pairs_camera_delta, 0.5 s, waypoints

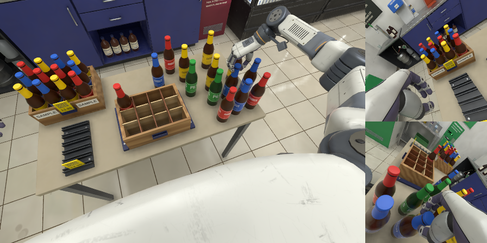R 241 -236 754, 0 50 87, -100 8 -5, 20, tips 15 29 124, 25 64 125, 6 64 125, -10 40 61, -21 39 55. L -531 23 484, 0 49 87, 51 75 -42, 13, tips 15 -33 125, 24 -61 126, 7 -61 126, -10 -40 66, -21 -39 59. Base. Head -20 61. Camera 745, 0 -49 -87

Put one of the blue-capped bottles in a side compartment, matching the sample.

R: position x=+1 y=-38 z=-68 rotation rx=-0.2 ry=-0.1 rz=-0.4 grip=-15 thumb thumb_x=+2 thumb_y=+26 thumb_z=-10 index index_x=-3 index_y=-15 index_z=-5 middle middle_x=+0 middle_y=-14 middle_z=-6 ring ring_x=+0 ring_y=+1 ring_z=-5 little little_x=+0 little_y=+1 little_z=-3 | L: position x=+0 y=+0 z=+0 thumb thumb_x=+0 thumb_y=-1 thumb_z=+0 index index_x=+0 index_y=+1 index_z=+0 middle middle_x=+0 middle_y=+0 middle_z=+0 little little_x=+0 little_y=+0 little_z=+0 | base forward=+0 left=+0 turn_left=+0.0
